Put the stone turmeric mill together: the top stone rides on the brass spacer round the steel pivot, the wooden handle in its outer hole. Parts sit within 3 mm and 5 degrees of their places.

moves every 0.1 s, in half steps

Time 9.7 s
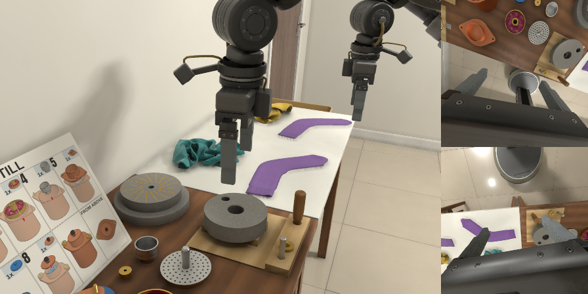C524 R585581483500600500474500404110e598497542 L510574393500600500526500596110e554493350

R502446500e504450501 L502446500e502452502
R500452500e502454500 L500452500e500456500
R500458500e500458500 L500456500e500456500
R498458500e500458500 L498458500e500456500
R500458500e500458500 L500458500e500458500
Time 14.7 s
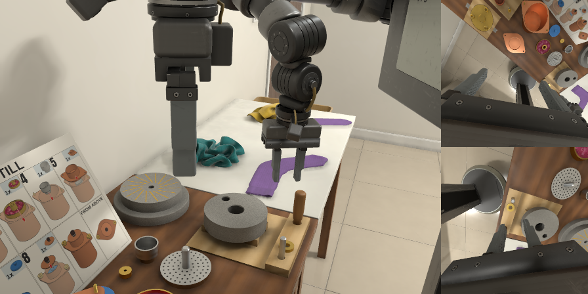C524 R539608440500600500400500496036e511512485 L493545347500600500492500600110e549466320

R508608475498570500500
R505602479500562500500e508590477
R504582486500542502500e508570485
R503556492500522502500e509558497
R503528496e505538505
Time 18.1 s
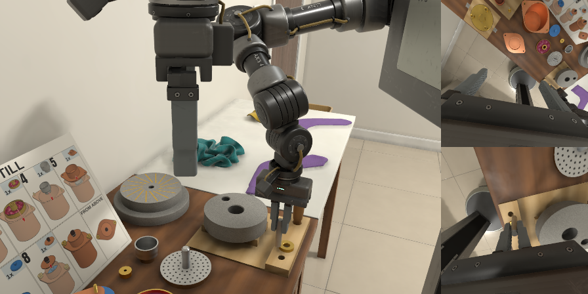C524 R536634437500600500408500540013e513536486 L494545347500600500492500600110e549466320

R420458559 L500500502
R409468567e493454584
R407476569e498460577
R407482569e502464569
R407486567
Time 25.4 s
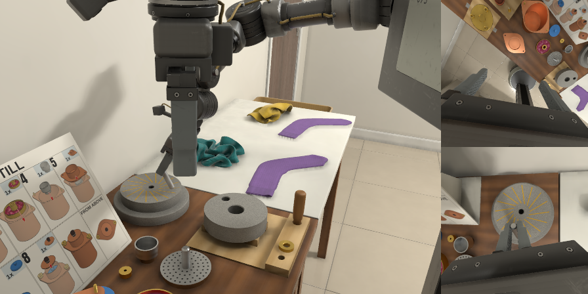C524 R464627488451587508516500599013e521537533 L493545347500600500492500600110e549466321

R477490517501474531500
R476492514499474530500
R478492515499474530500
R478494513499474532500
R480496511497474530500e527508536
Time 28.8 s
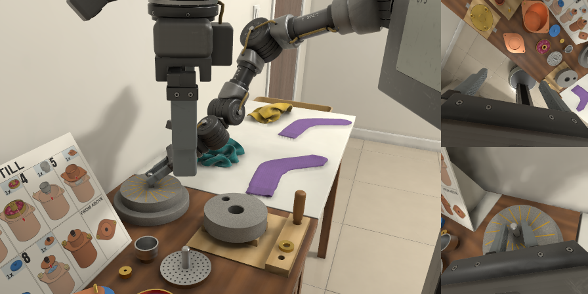C524 R454637494420557482479501598029e532551546 L493545347500600500492500600110e549466321

R500480500
R503462496500498498523
R522450485501494492500
R545450472504488486500e500444526
R567464458505480481500e497444520
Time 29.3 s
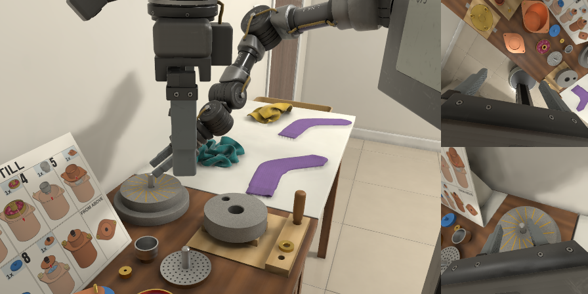C524 R459628491424561480475501597051e533543551 L493545347500600500492500600110e549466321

R580480450508474477500
R589494445510472473500
R589502445510474473500
R589506445512472474500
R591510445514472476500e473478468
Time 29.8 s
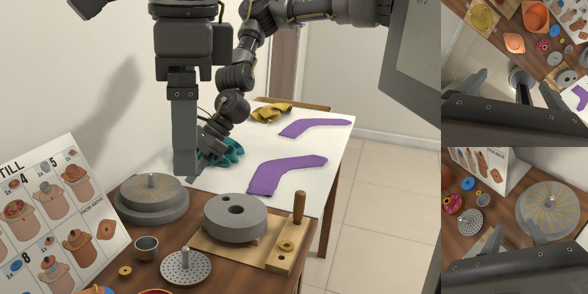C524 R482626477446579470452501588052e530534551 L493545347500600500492500600110e549466321

R589512447514472476500e466476456
R591514447516474476500
R591514449518474476500e466496444
R591514447518472476500e469508441
R591518449518472476500e466508430
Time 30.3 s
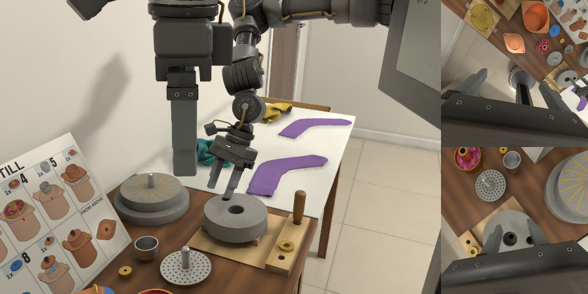C524 R505630463471591472432501574052e522531538 L493545347500600500492500600110e549466321

R588518451519472479500e461500411
R588518451521474481500e459498399
R588518451521474483500e465500385
R590520451523474483500e470506380
R586520452522474485500
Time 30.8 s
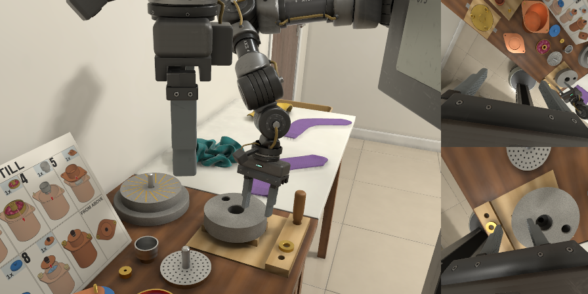C524 R526634452489598483419501558052e513532513 L493545347500600500492500600110e549466321

R584522456522474485500
R577522461522476487500
R561522469518480491500
R542518478511486494500
R520510489
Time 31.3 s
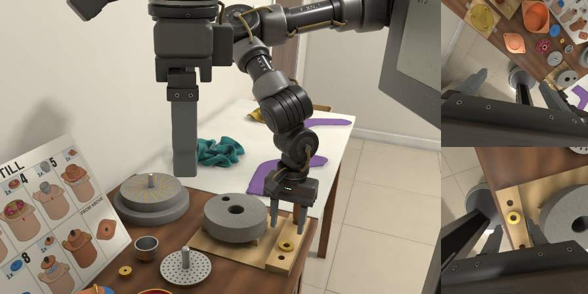C524 R543639443500600498409501542052e513537487 L494545347500600500492500600110e549466321

R509504497502498498500
hold
hold
hold
R498514500500500502500
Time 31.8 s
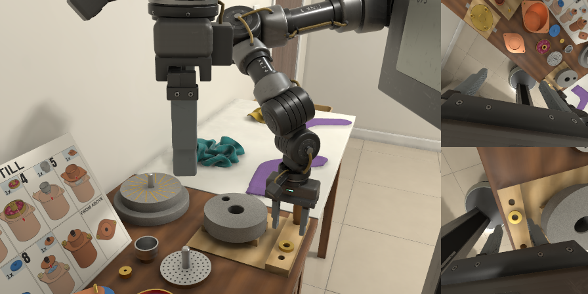C524 R544640443501600500409501541052e513538485 L493545347500600500492500600110e549466321

R498530502
R499544504
R500548502500500502500
R500544502
R500532500
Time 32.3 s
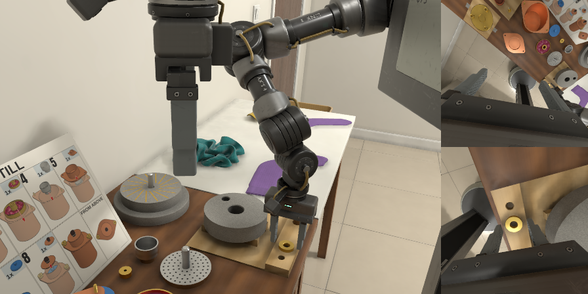C524 R543650443500600500409500541052e515546485 L493545347500600500492500600110e549466321

R500516500
R502506500
hold
R500500500500500500460
R500500500500500500460
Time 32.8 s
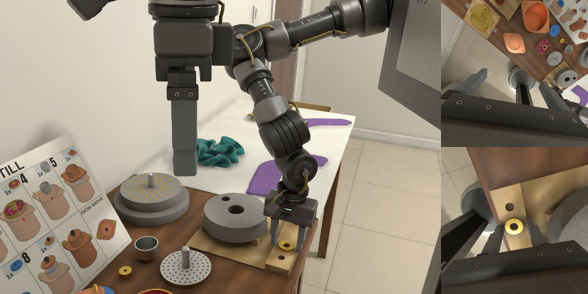C524 R543652443500600500409500541042e516548486 L493545347500600500492500600110e549466321

R500500500500500500460
R500500500500500500465
hold
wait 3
R500474500
R498450502
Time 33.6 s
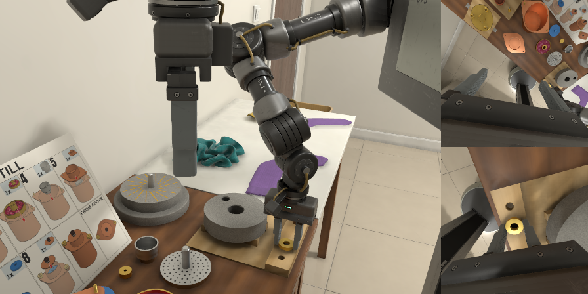C524 R543649443499600499409500541035e515547486 L493545347500600500492500600110e549466321

R480434511
R462438525
R438444537
R418454548
R404464556
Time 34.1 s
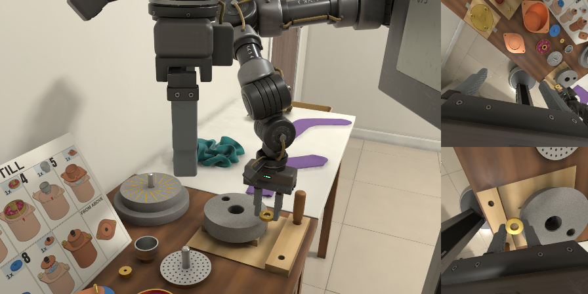C524 R529635451500600500409500541035e511532497 L494545347500600500492500600110e549466321

R404472556
R402478558
R402480558
R402484558
R402486558
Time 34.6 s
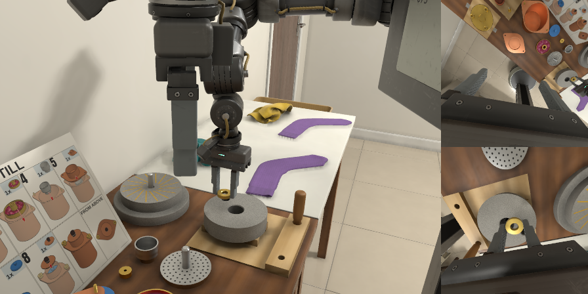C524 R507630465500600499409500541035e512524513 L494545347500600500492500600110e549466321

R402488558
R400488558
R400490558
R402492558
R400494558
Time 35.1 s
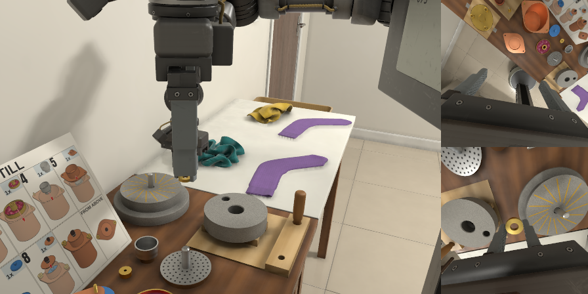C524 R479628481500600499409500541035e513521518 L493545347500600500492500600110e549466321

R402496556
R404500556e495528469
R411502551e494542459
R431506540e497540453
R453508527e497532455
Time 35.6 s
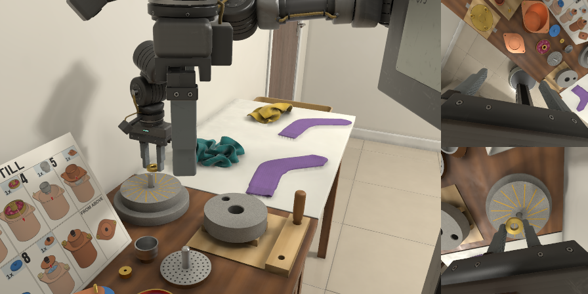C524 R458628493500600499409500541035e512528509 L493545347500600500492500600110e549466321

R478506513e498520473
R493502503
R500498500500500502500
hold
hold
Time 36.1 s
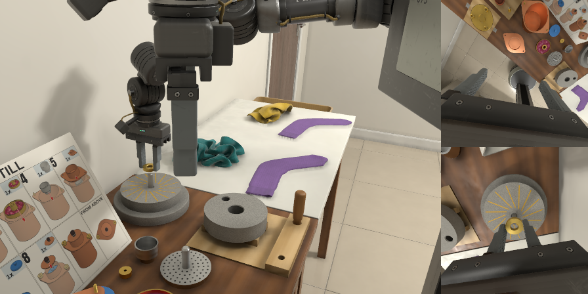C524 R456629494499600499409499541035e512531506 L494545347500600500492500600110e549466321

hold
R502510500
R504518503
R504524503
R500522502e500530484
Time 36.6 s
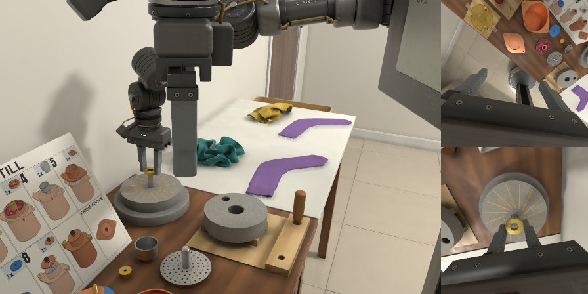C524 R457632495499600499409500541035e512533506 L493545347500600500492500600110e549466321

R500524500e501532480
R500526498e503532480
R500530498e503532480
R500534500e506536477
R500534500e506534473
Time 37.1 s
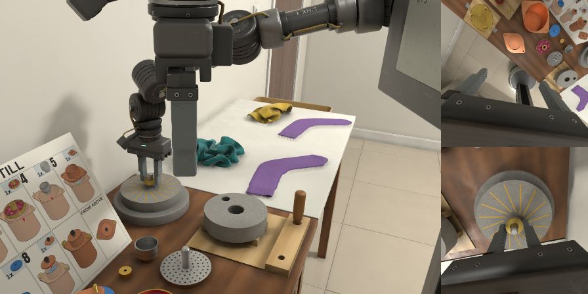C524 R457640495499600499409500541035e513541500 L493545347500600500492500600110e549466321

R500530500e504530474
R500516500e504520484
R500506500e501508494
R500502500e500502498
Re500500500
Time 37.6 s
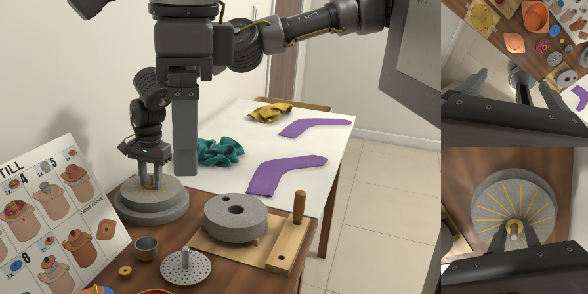C524 R456643495499600499409499541035e514546497 L494545347500600500492500600110e549466321

hold
R500502500500500498516
hold
hold
hold
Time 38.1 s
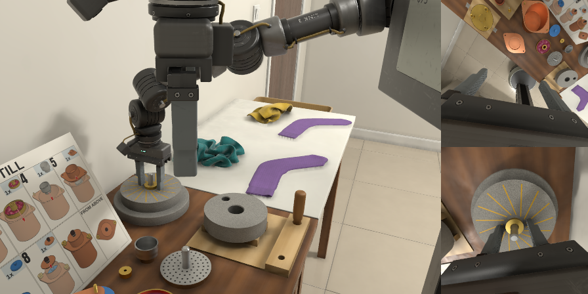C524 R456643494500600499409500541051e515547495 L494545347500600500492500600110e549466321

R502490502
R502472502
R500448502
R500434500
R511438494
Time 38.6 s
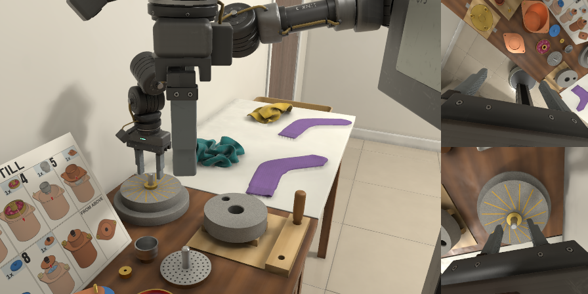C524 R457633495500600500409500541051e513538503 L493545347500600500492500600110e549466321

R531452484500498500500
R557472472500496500460e503454571
R579484461500496500460
R596496454500494498460
R601502449498494498500
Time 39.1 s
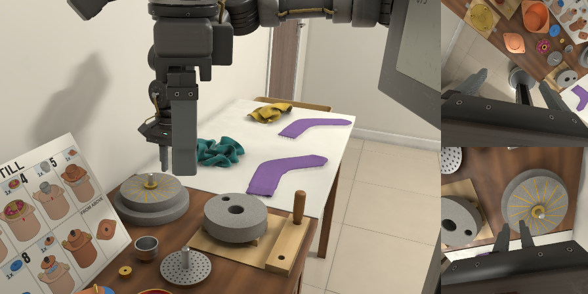C524 R474627486499600500407499537014e514527519 L494545347500600500492500600110e549466321

R603510447498494498500
R601512449500496498500
R601516449500494498500
R601518451500494498500
R598520452500494498500
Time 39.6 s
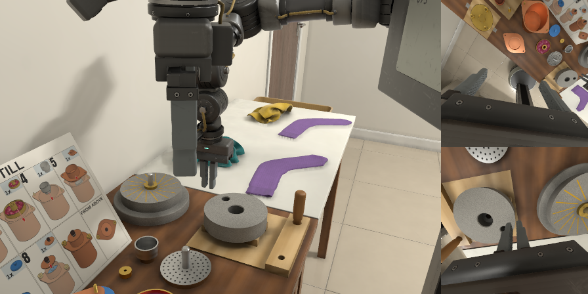C524 R499631473500600500406500533010e516530523 L493545347500600500492500600110e549466321

R592520453
R579522461500496500500
R557522472
R531516484
hold
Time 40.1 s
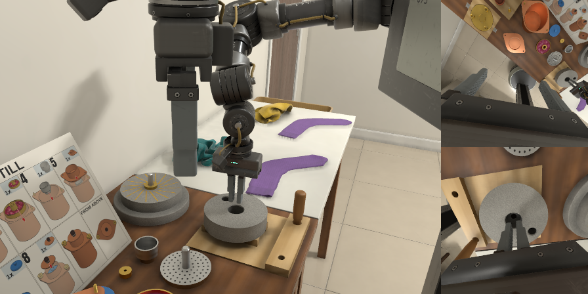C524 R514636466500600500405500531010e515537519 L494545347500600500492500600110e549466321

hold
hold
hold
R502518500
R502534500498500500500
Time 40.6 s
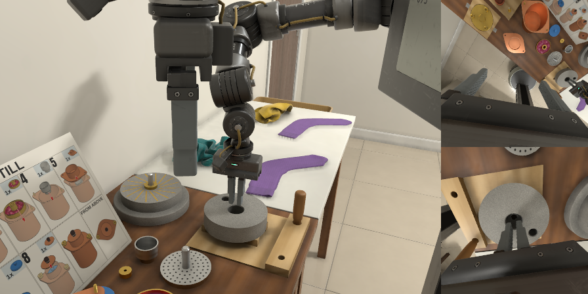C524 R514637466500600500405500531010e515538518 L494545347500600500492500600110e549466321

R502544500
R500542500
R500540500e503520490
R500534500500500500509
R500520500
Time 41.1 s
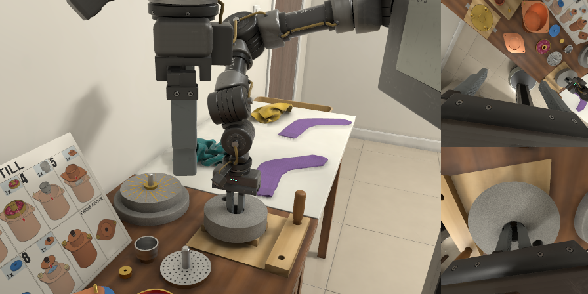C524 R514647466500600500405500531015e517544517 L494545347500600500492500600110e549466321

hold
hold
hold
hold
hold
R500480502500500500514
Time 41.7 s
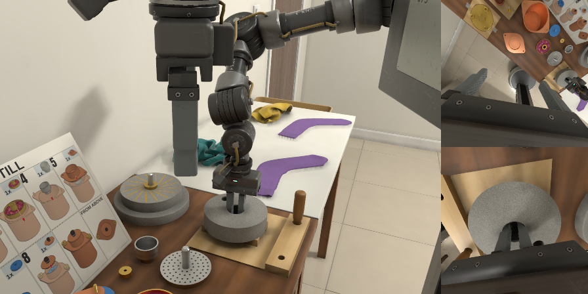C524 R514647466500600500405500531016e517544517 L494545347500600500492500600110e549466321

R498456502500502500500
R483432507498508500500
R464422513498516502500
R443426526500524502500
R426434531500530502500
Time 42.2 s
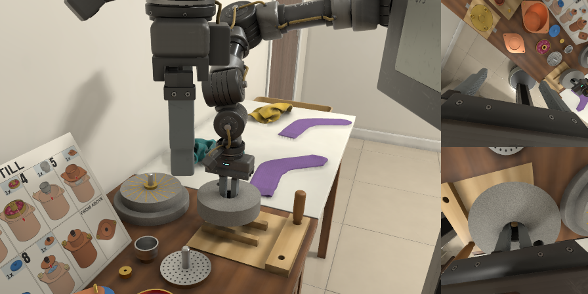C524 R510638468500600500407501538016e516536521 L493545347500600500492500600110e549466321

R415442542500536500500
R411450541500538500500
R413456541500538502500
R413458541500538502500
R413460541500538502500
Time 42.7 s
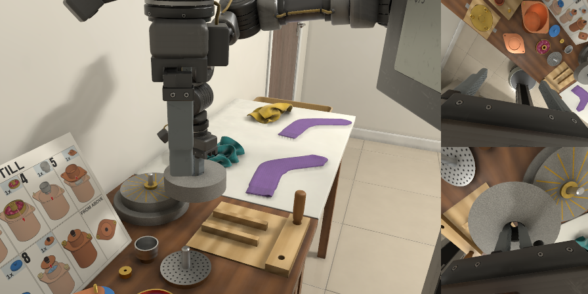C524 R486628480501600499426501568016e516530525 L493546347500600500492500600110e549466321

R413462541500536502500
R413466541500538502500
R413472541502538502500
R421480539502534502500
R434486533502528502500
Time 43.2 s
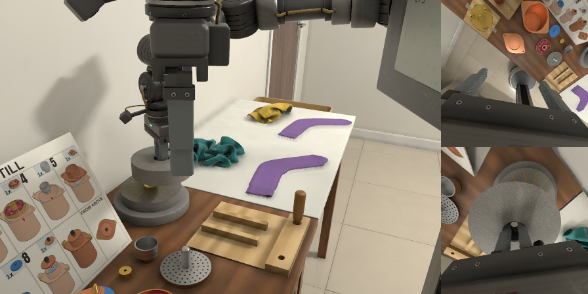C524 R465624490501600499450501587016e514529516 L493546347500600500492500600110e549466321

R454492523502520502500
R472496512502512502500
R487494506502506502500
hold
hold
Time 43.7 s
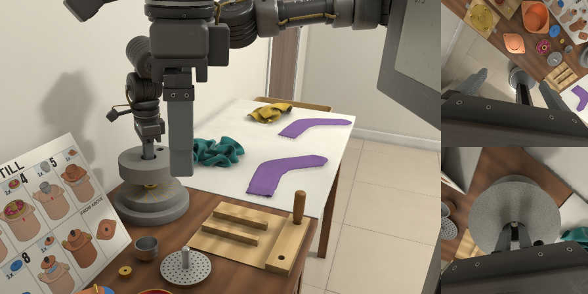C524 R456626494500600499462501593016e512533506 L493546347500600500492500600110e549466321

hold
hold
hold
hold
hold
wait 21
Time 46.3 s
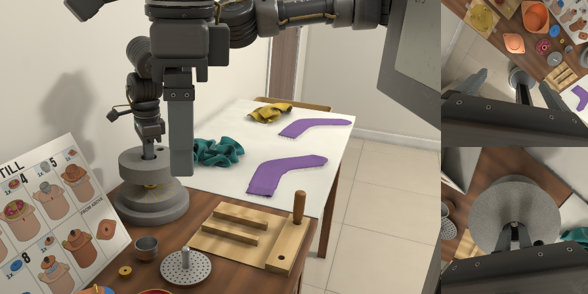C524 R456626495500600500462500593016e512533506 L493546347500600500492500600110e549466321

R505490497
R507498497500502500500
R509504497
R504506499
R502506500
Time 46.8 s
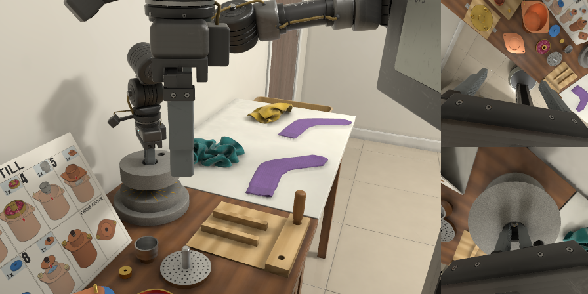C524 R456630494500600500463500593016e513535505 L493546347500600500492500600110e549466321

R502506498
R502508498
R502508498
R502510498
R502510498
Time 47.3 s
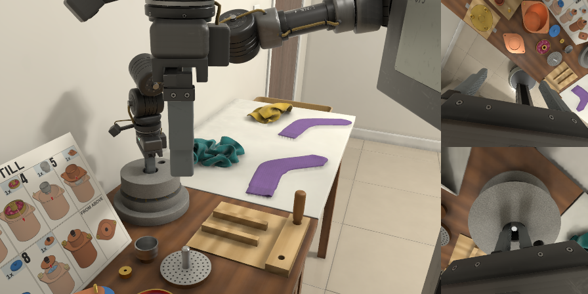C524 R457637494500600499463501593016e513541501 L493546347500600500492500600110e549466321

R502510500
R500508502
R500502500
hold
hold
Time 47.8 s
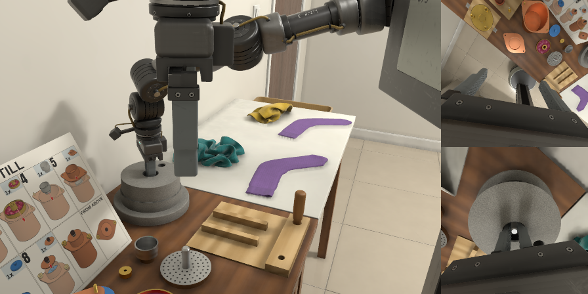C524 R457638494500600500463500593016e514544496 L494545347500600500492500600110e549466321

hold
hold
hold
hold
hold
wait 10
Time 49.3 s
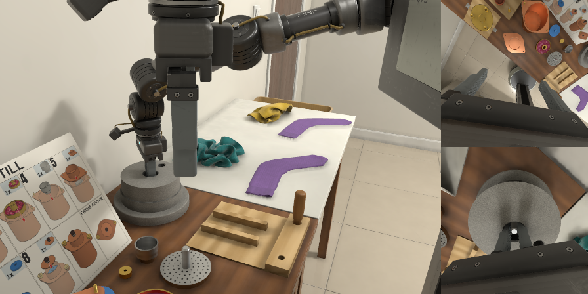C524 R457638494500600500463500593016e514544496 L494545347500600500492500600110e549466321

R500502500500500500492
R500502500500500500492
R500502500500500500492
hold
R500502500500500500503
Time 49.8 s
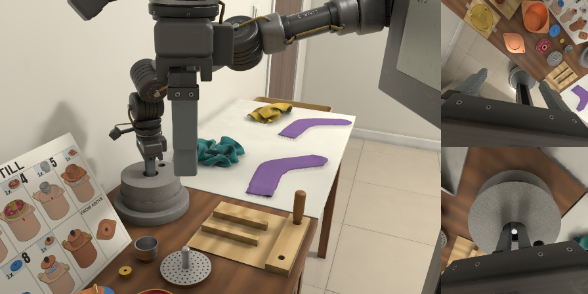C524 R457638494500600500463500593013e514544496 L494545347500600500492500600110e549466321

hold
R500498500
R500482500
R500464500
R500448500
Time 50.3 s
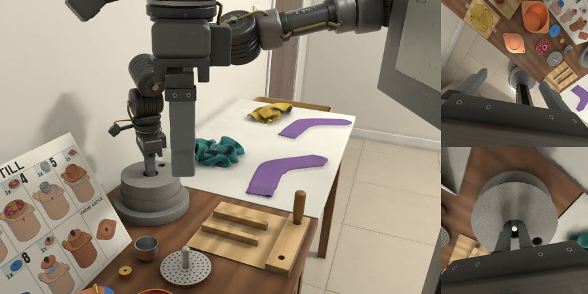C524 R457636494500600500463500593015e513541499 L493546347500600500492500600110e549466321

R506444499500500500500
R525450494
R548464489
R578476481
R597480476498500500532
